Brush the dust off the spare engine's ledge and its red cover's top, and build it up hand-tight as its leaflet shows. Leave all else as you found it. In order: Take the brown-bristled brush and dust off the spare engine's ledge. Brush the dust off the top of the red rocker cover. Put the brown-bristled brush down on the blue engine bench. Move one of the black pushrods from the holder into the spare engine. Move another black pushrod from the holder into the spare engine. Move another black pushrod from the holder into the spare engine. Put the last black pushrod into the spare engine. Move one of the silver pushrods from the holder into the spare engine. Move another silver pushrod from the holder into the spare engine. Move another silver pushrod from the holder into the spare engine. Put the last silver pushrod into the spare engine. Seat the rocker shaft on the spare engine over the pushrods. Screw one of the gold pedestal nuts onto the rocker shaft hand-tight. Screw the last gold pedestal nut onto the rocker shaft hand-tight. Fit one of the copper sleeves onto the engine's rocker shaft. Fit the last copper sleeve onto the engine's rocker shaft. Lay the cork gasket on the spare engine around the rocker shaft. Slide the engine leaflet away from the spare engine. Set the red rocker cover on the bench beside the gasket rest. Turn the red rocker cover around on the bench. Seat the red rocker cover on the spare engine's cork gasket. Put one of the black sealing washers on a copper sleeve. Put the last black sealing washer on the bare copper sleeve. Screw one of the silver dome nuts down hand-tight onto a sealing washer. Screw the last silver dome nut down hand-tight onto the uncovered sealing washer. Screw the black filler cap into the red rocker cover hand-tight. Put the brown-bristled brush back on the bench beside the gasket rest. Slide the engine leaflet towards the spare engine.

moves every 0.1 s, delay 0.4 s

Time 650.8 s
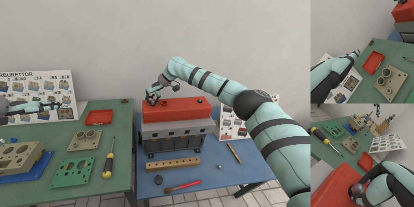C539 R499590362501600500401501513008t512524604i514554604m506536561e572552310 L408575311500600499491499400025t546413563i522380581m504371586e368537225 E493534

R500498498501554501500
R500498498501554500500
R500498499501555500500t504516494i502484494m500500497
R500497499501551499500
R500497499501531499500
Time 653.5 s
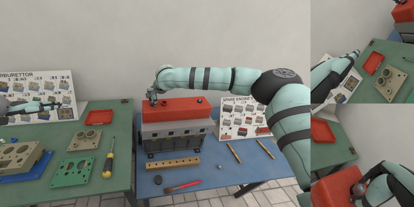C539 R499590361501600500445501583015t513520604i513559605m505536562e577537308 L408574312500600499491499400025t546413563i522380581m504371586e367537225 E493534

R500499498499468502500t500503500i500496500
R500499498500493501500t500499500i500500501
R502499498500522499500t500507498i501494498m500500499
R502498498500545499500t501513496i502488496m500500497e533484494
R502498498500553500500t502515496i502486495
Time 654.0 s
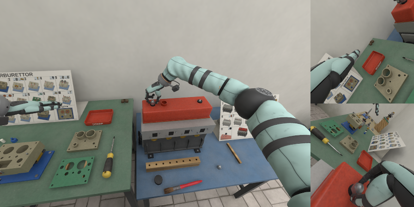C539 R499590362501600500400501497012t513522604i513557605m505537562e569551310 L408575312500600499491499400025t546413563i522380581m504371586e368537225 E493534

R501498497500554501500t503516495i502486495m500500497
R500498497501554501500t504516495i502484494m500500497
R499498497501554501500
R499497498500554501500t505517495i503483494m500500497
R499497498501554501500i503483494
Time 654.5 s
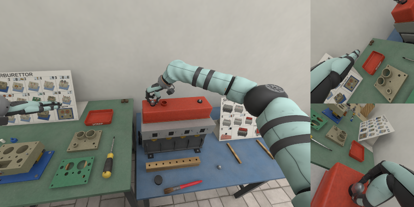C539 R499591362501600500409501542008t511525603i513554604m505537560e577545308 L408575311500600499491499400025t546413563i522380581m504371586e368537225 E493534

R499497498501555500500e451479500 Le500501502
R498497499501551499500t504513496i501487496m500500499
R498497499501531499500t502504499i501496499
R499497499501511499500t500499500i501501500m500500501
Ri501501500
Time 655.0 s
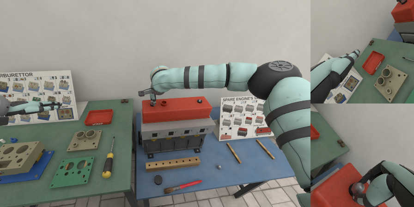C539 R499591362499600499490501599007t510526603i514554604m505537556e569530308 L408575312499600499491499400025t546413563i522380581m504371586e367537225 E493534

Rt501498500i500501500
hold
hold
Rt501500500
R501499499500497501500
